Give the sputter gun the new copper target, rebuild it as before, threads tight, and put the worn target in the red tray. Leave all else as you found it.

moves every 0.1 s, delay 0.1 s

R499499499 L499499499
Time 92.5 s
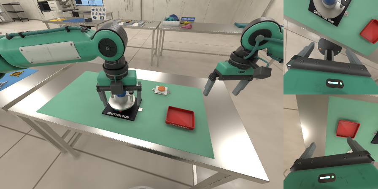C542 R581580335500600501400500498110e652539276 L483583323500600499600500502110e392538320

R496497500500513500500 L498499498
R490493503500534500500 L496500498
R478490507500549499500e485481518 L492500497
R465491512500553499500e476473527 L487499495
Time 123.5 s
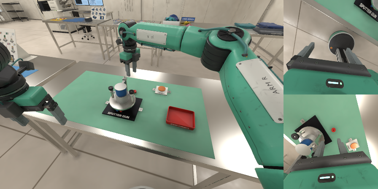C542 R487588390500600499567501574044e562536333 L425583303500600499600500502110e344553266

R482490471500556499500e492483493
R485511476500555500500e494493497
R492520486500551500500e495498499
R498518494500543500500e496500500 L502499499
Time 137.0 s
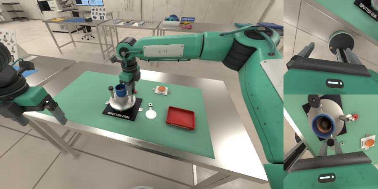C542 R489599360500600500532500595023e578535332 L425583303500600499600500502110e344553266

R501499498499443501500
R501499498499443500500
R501499498500443500500
R501499498499443500500
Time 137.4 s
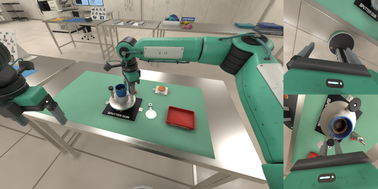C542 R489599360500600500451500587023e578540333 L425583303500600499600500502110e344553266

R501499498499442500500e499508502
R501499498499442500500
R501499498500443500500
R501499498500443501500
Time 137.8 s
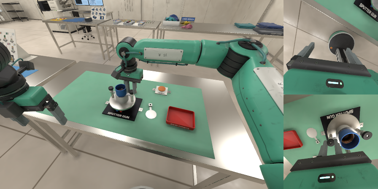C542 R489599360501600500401501511023e579544334 L425583303500600499600500502110e344553266

R501499499499445501500
R501499499499458500500e498505501
R501499499500473500510
R501499499500487500509
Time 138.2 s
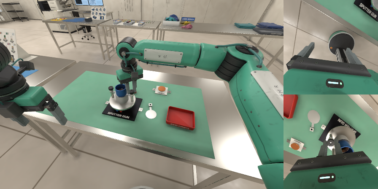C542 R489599360501600500414501449023e579547335 L425583303500600499600500502110e344553266

hold
R501499499500499500500
hold
hold
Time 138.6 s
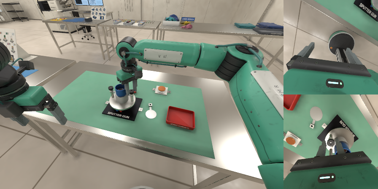C542 R489599360501600500420501439032e579547335 L425583303500600499600500502110e344553266

R501499499500524500500
R501499499500547500500
R501499498500556500500
R501499498500557500500e500490498
